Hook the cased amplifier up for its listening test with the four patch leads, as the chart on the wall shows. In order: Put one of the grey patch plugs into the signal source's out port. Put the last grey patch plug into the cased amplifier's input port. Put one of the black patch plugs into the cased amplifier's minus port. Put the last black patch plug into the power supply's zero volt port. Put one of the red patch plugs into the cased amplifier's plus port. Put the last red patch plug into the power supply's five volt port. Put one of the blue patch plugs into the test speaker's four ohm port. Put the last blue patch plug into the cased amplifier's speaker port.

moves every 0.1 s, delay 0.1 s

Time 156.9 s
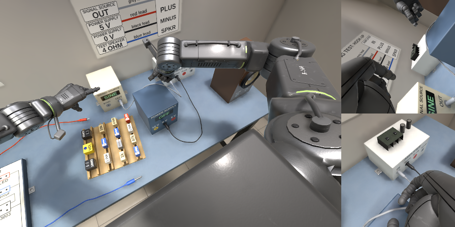C558 R483615362439579502556541572013t514521590i515558591m505537563r491534556l482533550e569568330 L425615338503584555434543439061t513511603i513411604m505463562r492466556l482467550e379557237 E468557

B507562554
B506562554
B505558551
B505551545
B505542537
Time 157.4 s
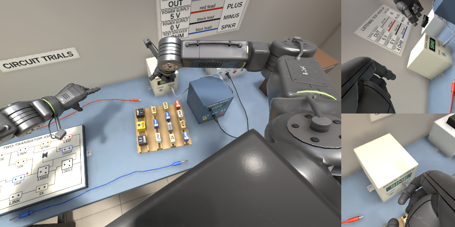C558 R485615363440580503557540572013t514521590i515558591m505537563r491534556l482533550e569568331 L428615339504583555434543439061t513511603i513411604m505463562r492466556l482467550e381558236 E468557

B504530527
B502516515
B502507508
B506511511
B512523522
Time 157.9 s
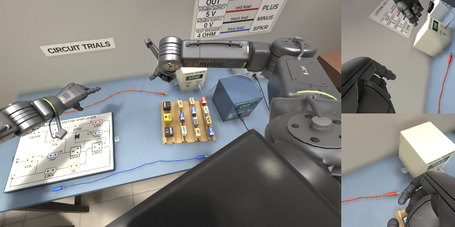C558 R485615363440580503557541572013t514521590i515558591m505537563r491534556l482533550e571568332 L428615339504584555434543439061t513511603i513411604m505463562r492466556l482467550e381558239 E468557

B518535535
B522545545
B525553551
B527557554
B527556555
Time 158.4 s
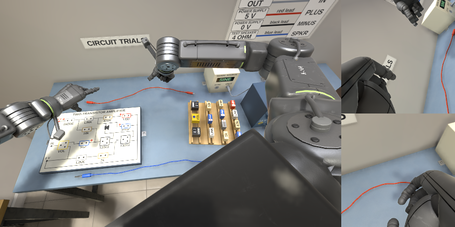C558 R484615363440580502557540572013t514521590i515558591m505537563r491534556l482533550e566568332 L426616339504584555434543439061t513511603i513411604m505463562r492466556l482467550e379557236 E468557

B525553553
B523547547
B519539539
B514528528
B508516516
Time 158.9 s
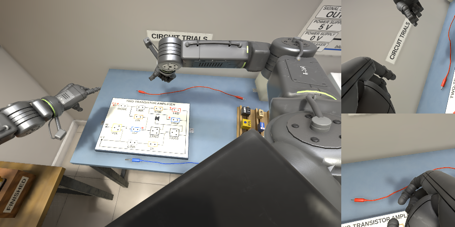C558 R485615363440580503557540572013t514521590i515558591m505537563r491534556l482533550e574568331 L428616339504583555434544439061t513511603i513411604m505463562r492466556l482467550e384558239 E468557

hold
hold
hold
hold
hold
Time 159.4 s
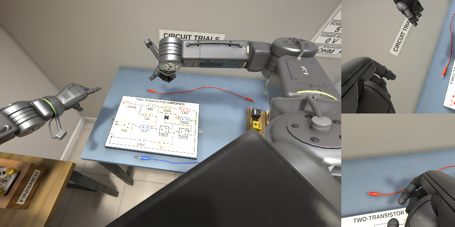C558 R484615363439580503557541572013t514521590i515558591m505537563r491534556l482533550e570568331 L427615339504584555433543439061t513511603i513411604m505463562r492466556l482467550e381558239 E468557

hold
hold
hold
hold
hold
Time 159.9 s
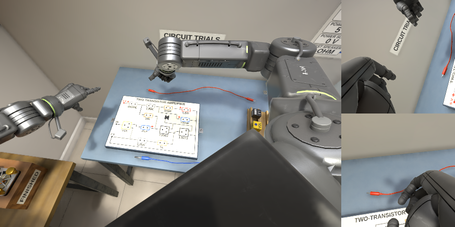C558 R484615363440580503557541572013t514521590i515558591m505537563r491534556l482533550e572568332 L427615339504584555434543439061t513511603i513411604m505463562r492466556l482467550e382558239 E468557

hold
hold
R499505501501499499500
R498511504503497498500e493499503
R496521510506495496500e490501504
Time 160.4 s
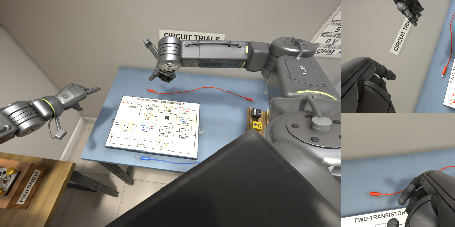C558 R484616363440580503557540572013t514521590i515558591m505537563r491534556l482533550e571568332 L427615339504584555434543439061t513511603i513411604m505463562r492466556l482467550e382558239 E468557

R493529518508494494500e483505505
R492539525511493491500e477513505
R491547530513492489500e472519504
R490551532514491489500e469521503
R490552532514491489500e467524500
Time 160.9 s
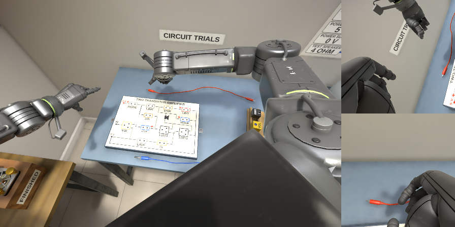C558 R482629372448585507553526581013t514521590i515558591m505537563r491534556l482533550e565571333 L427615339504584555434543439061t513511603i513411604m505463562r492466556l482467550e382558239 E468557

R491548529513492490500e468526497
R492542525512493491500
R494532519510495493500
R496523513507496495500
R498512507
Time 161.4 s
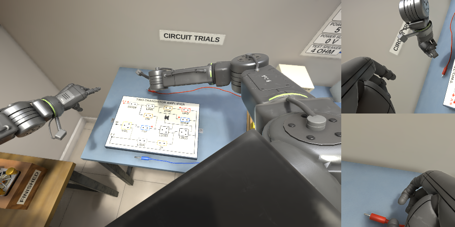C558 R478649385459590517545503589013t514521590i515558591m505537563r491534556l482533550e552582332 L427616339504584555434543439061t513511603i513411604m505463562r492466556l482467550e382558239 E468557

hold
hold
hold
hold
hold
R499503501501499500500
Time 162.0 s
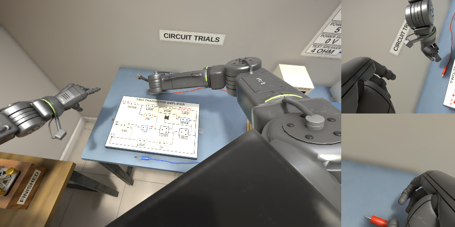C558 R478652386460590519544500590013t514521590i515558591m505537563r491534556l482533550e550583332 L427616339504584555434543439061t513511603i513411604m505463562r492466556l482467550e382558239 E468557

R498508503501498500500
R495516506500496500500
R493521508500494500500
R492524508500494500500
R494525507500494500500
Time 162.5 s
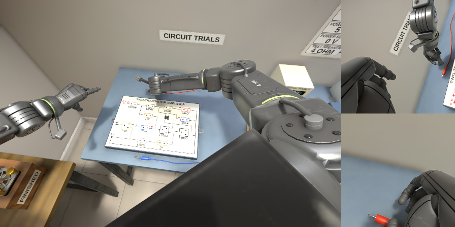C558 R476659389459590517538500592013t514521590i515558591m505537563r491534556l482533550e546586331 L427616339504584555434543439061t513511603i513411604m505463562r492466556l482467550e382558239 E468557

R496522504
R498518502
R499512500
R500508499
R501504499
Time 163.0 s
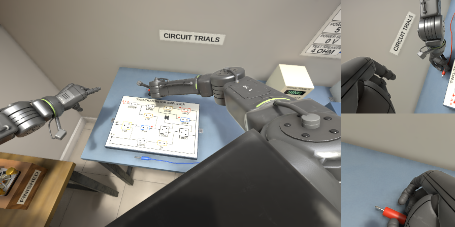C558 R474666390459590515535500594013t514521590i515558591m505537563r491534556l482533550e542590329 L427616339504584555434543439061t513511603i513411604m505463562r492466556l482467550e382558239 E468557

hold
hold
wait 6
R500499497501499500500t500505500i500495500e498498502
hold
R500499497i500495500
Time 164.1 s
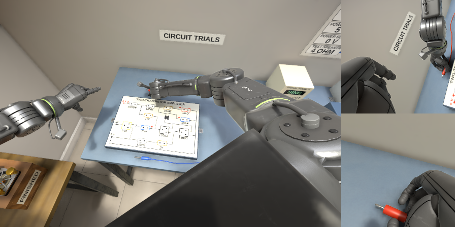C558 R475667390459590515535500594012t514522590i515557591m505537563r491534556l482533550e541590329 L427616339504584555434543439061t513511603i513411604m505463562r492466556l482467550e382558239 E468557

Ri501495500
Rt500501500i501495500
Rt500501500i501495500
Rt500502500i500495500
Rt500503500i500495500
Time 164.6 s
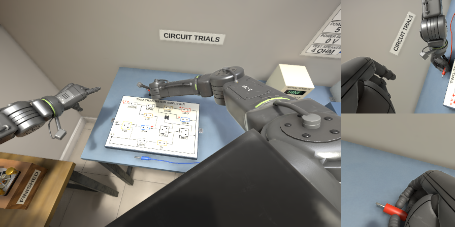C558 R474666390459590516535500594003t514527590i516549592m505536562r491534556l482533550e542589329 L427615339504584555434543439061t513511603i513411604m505463562r492466556l482467550e382558239 E468557

Rt500501499i500498498
Rt500505497i501494496m500500498r500500498l500500499
Rt501509495i502491494m501500497l500500498
Rr500500497
Rt501511495i502489494m500500497l501500498
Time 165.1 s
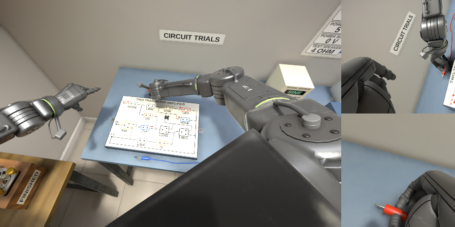C558 R474667390459590516535500594001t514528590i515547591m505536561r491534554l482533549e542589329 L427615339504584555434543439061t513511603i513411604m505463562r492466556l482467550e382558239 E468557

Rr500500498l501500498
Rt501509496i501491495m500500497r500500498
Rt501505498i500494497r500500498l500500498
Rt501504498i500495497m500500497r500500498
Rr500500498l500500498
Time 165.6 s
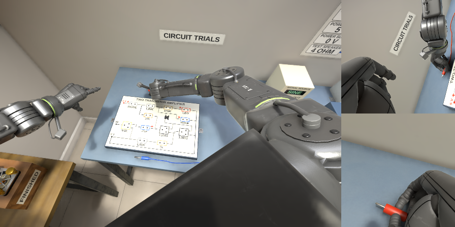C558 R474667390459590516535500594001t515528590i515547592m505537557r492534551l483533546e542589329 L427615339504584555434543439061t513511603i513411604m505463562r492466556l482467550e382558239 E468557

R501498499m500500498r500500498
R501495499t500505498m500501498r500501498l500501499
R501489499
R502480498499500501500r500501499l500501499
R505469499499500503500t500506498i501494497r500501499l500501499
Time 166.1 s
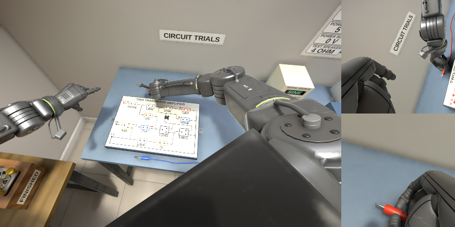C558 R475665390459590516534500594002t515528590i515547592m505537553r492534548l482534544e543588330 L427615339504584555434543439061t513511603i513411604m505463562r492466556l482467550e382558239 E468557

R507457498498500505500
R510447498497501508500r500501499e533474509
R512438497496501510500t501507497i502492496e537470508
R513432497496501511500t501509496i502491495r500501499e539467506
R514429496496501512500t501510496i502490494e539467503
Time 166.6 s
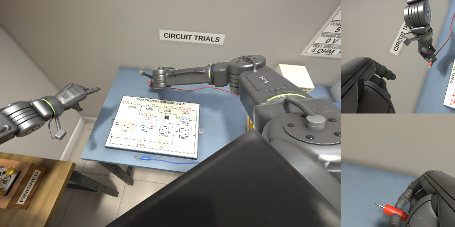C558 R478645389450586513535506593002t515528590i516547592m505538553r492535547l482535543e558577333 L427615339504584555434543439061t513511603i513411604m505463562r492466556l482467550e382558239 E468557

R515429496496501512500t501511495i501489493
R515428496495501513500
R514428496495500512500
R514427496496500512500
R515428495498499512500e529472492
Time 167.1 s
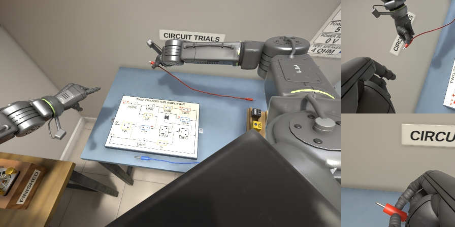C558 R483615388436577509535518592001t514528590i515547592m505538553r492536547l482535543e573565332 L427615339504584555434543439061t513511603i513411604m505463562r492466556l482467550e382558239 E468557

R516428494499499512500
R517429493501498511500
R518429492503496511500
R519429491505495510500
R520430490506495510500
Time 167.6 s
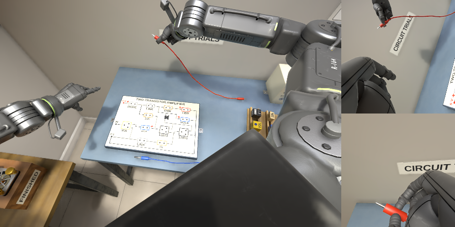C558 R490585386425565508529522593001t514528590i515547592m505538553r492536547l482535543e585555326 L427615339504584555434543439061t513511603i513411604m505463562r492466556l482467550e382557239 E468557

R520430489507495509500
R519430489507494509500
R519430489507494509500
R519430489507494509500
R518432486506494509500
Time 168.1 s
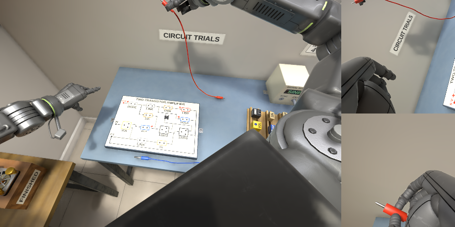C558 R497558382417555507520517596001t514528590i515547592m505538553r492536547l482535543e593550320 L427615339504584555434543439061t513511603i513411604m505463562r492466556l482467550e382557239 E468557

R515436482505492508500
R510441475503490507500
R504446467501487506500
R498453457498484504500e500490498
R493459448495482503500
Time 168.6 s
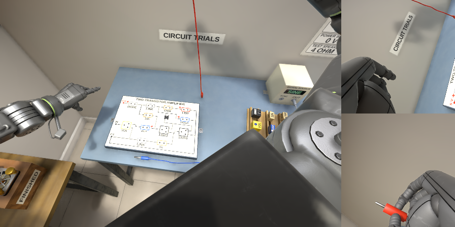C558 R502531374411545500507513599001t514528590i515547592m505538553r492536547l482535543e597546316 L427615339504584555434543439061t513511603i513411604m505463562r492466556l482467550e382557239 E468557

R488465442493480501500
R485470438492478500500
R481476437491478499500
R478482436490478499500
R475487435489478498500
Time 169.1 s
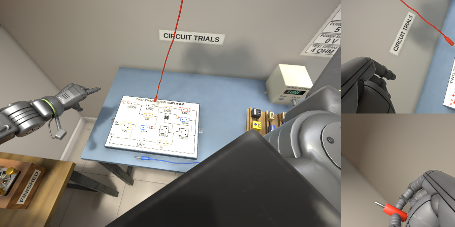C558 R497516348415542468476523594001t514528590i515547592m505538553r492536547l482535543e593542319 L427616339504584555434543439061t513511603i513411604m505463562r492466556l482467550e382558239 E468557

R473492435489478498500
R473495439489480498500
R475498446490483497500e479492515
R480499457492486498500
R485500468494489498500
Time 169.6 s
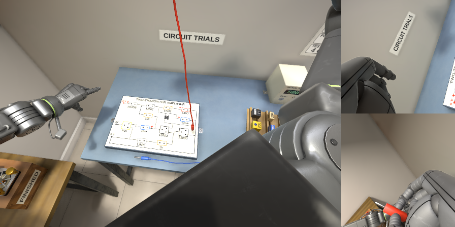C558 R487513322429537440452537580001t514528590i515547592m505538553r492536547l482535543e585538326 L427615339504584555434543439061t513511603i513411604m505463562r492466556l482467550e382558239 E468557

R490500479496493499500
R495500488t501507497i502492495
Rt501504499i501495497
hold
Rt501504498
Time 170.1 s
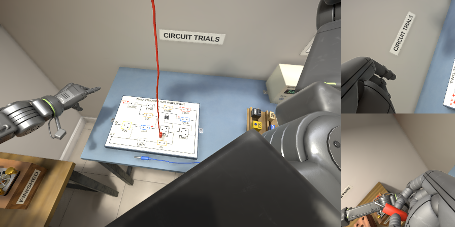C558 R484513315434535433447541574002t514528590i516547592m505538553r492536547l482535543e583538327 L427615339504584555434543439061t513511603i513411604m505463562r492466556l482467550e382557239 E468557

hold
hold
hold
hold
R500500498
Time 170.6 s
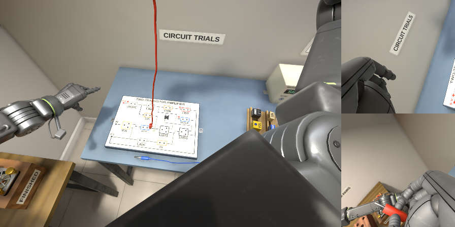C558 R484513315434535433447541574002t515528590i515547592m505538553r492536547l482535543e583538327 L427615339504584555434543439061t513511603i513411604m505463562r492466556l482467550e382557239 E468557

hold
hold
hold
hold
hold
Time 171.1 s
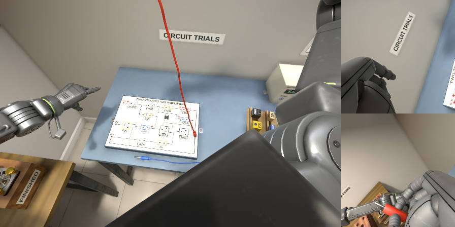C558 R484513315434535433447541574002t515528590i515547592m505538553r492536547l482535543e583538327 L427615339504584555434543439061t513511603i513411604m505463562r492466556l482467550e382557239 E468557

hold
R500499498
hold
hold
hold
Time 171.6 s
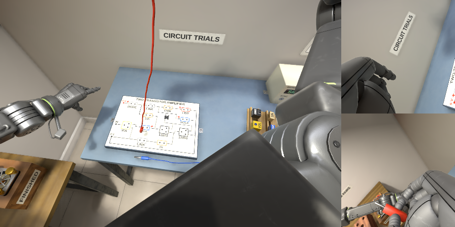C558 R484513315434535433447541574002t515528590i515547592m505538553r492536547l482535543e583538327 L427615339504584555434543439061t513511603i513411604m505463562r492466556l482467550e382557239 E468557

hold
hold
hold
hold
hold
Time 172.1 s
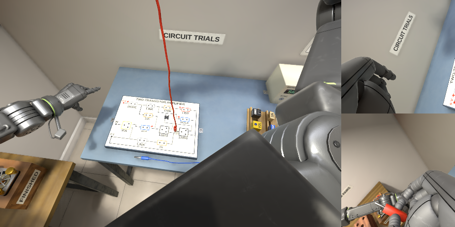C558 R484513315434535433447541574002t515528590i515547592m505538553r492536547l482535543e583538327 L427615339504584555434543439061t513511603i513411604m505463562r492466556l482467550e382557239 E468557

B498496496
B493487488
B486476477
B479465466
B474456457
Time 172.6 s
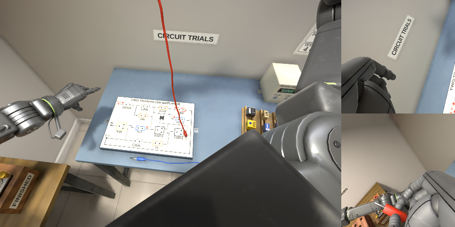C558 R484513315435536433447541574002t515528590i515547592m505538553r492536547l482535543e586538327 L428616339505583555434544439061t513511603i513411604m505463562r492466556l482467550e385557239 E468557

B470450452
B467447448
B467446447
B468448449
B471453454
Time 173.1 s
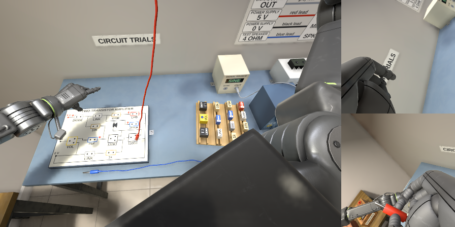C558 R484513315434535433447541574002t515528590i515547592m505538553r492536547l482535543e588538325 L427615339504584555434543439061t513511603i513411604m505463562r492466556l482467550e385557241 E468557

B475459460
B481468468
B488478479
B494490490
B498494494
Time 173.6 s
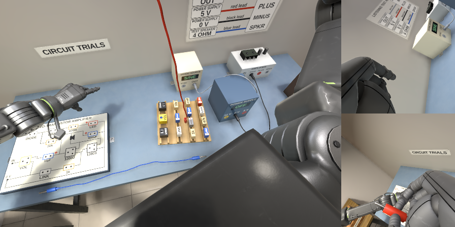C558 R483513315434535433446541574002t515528590i515547592m505538553r492536547l482535543e580537327 L426615339503584555434543439061t513511603i513411604m505463562r492466556l482467550e379557239 E468557

B498487489
B496475480
B493463470
B491454463
B490447457
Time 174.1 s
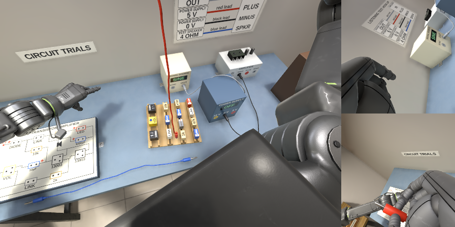C558 R485513315434535433447541574002t515528590i515547592m505538553r492536547l482535543e590538327 L428615339504583555434544439061t513511603i513411604m505463562r492466556l482467550e387558243 E468557

B489443454
B488441452
B488443453
R500499497 B489446455
B490451460
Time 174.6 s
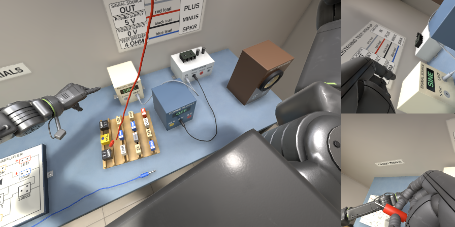C558 R484513315434535433447541574002t515528590i515547592m505538553r492536547l482535543e583538327 L427615339504584555434543439061t513511603i513411604m505463562r492466556l482467550e382557239 E468557

B492458466
B494468474
B496480483
B499492493
hold
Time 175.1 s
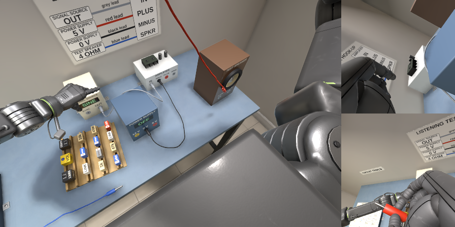C558 R483513315434535433447541574002t515528590i515547592m505538553r492536547l482535543e580537327 L426615338504584555434543439061t513511603i513411604m505463562r492466556l482467550e380557238 E468557

hold
hold
hold
hold
hold
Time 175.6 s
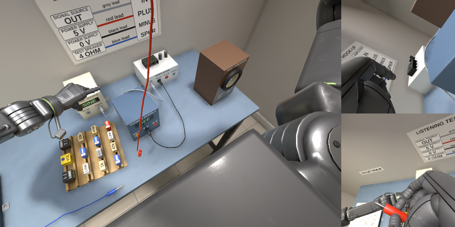C558 R484513315434535433447541574002t515528590i515547592m505538553r492536547l482535543e584538327 L427615339504584555434543439061t513511603i513411604m505463562r492466556l482467550e383557240 E468557

hold
hold
hold
hold
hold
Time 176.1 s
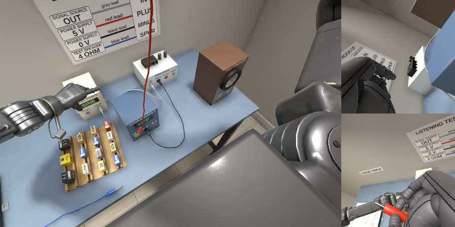C558 R484513315434535433447541574002t515528590i515547592m505538553r492536547l482535543e583538327 L427615339504584555434543439061t513511603i513411604m505463562r492466556l482467550e382557239 E468557

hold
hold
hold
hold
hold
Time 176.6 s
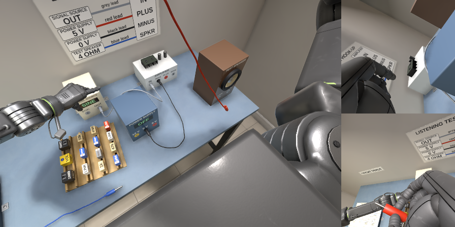C558 R484513315434535433447541574002t515528590i515547592m505538553r492536547l482535543e583538327 L427615339504584555434543439061t513511603i513411604m505463562r492466556l482467550e382557239 E468557

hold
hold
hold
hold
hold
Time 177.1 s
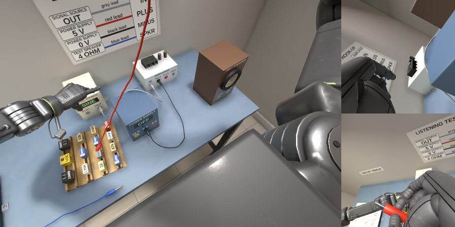C558 R484513315434535433447541574002t515528590i515547592m505538553r492536547l482535543e583538327 L427615339504584555434543439061t513511603i513411604m505463562r492466556l482467550e382557239 E468557

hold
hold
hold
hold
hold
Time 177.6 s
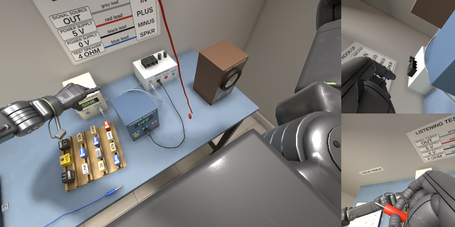C558 R484513315434535433447541574002t515528590i515547592m505538553r492536547l482535543e583538327 L427615339504584555434543439061t513511603i513411604m505463562r492466556l482467550e382557239 E468557

Rt499504499i501494496
hold
hold
hold
hold
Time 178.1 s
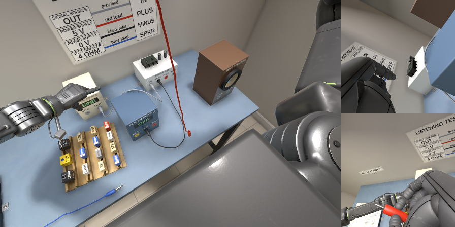C558 R484513315434535433447541574002t513527590i515547592m505538553r492536547l482535543e583538327 L427615339504584555434543439061t513511603i513411604m505463562r492466556l482467550e382557239 E468557

hold
hold
hold
hold
hold
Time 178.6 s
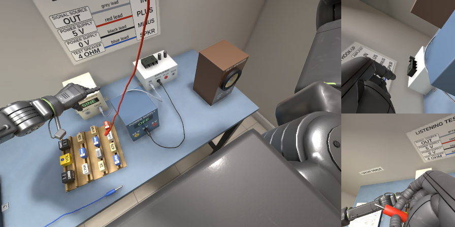C558 R484513315434535433447541574002t513527590i515547592m505538553r492536547l482535543e583538327 L427615339504584555434543439061t513511603i513411604m505463562r492466556l482467550e382557239 E468557

hold
Rt501505498
hold
hold
hold
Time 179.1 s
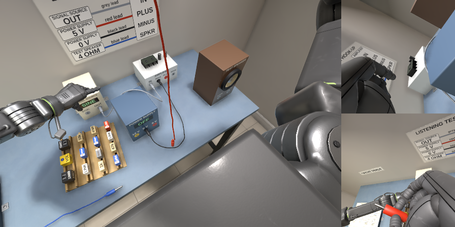C558 R484513315434535433447541574002t513527590i515547592m505538553r492536547l482535543e583538327 L427615339504584555434543439061t513511603i513411604m505463562r492466556l482467550e382557239 E468557

hold
hold
hold
hold
hold
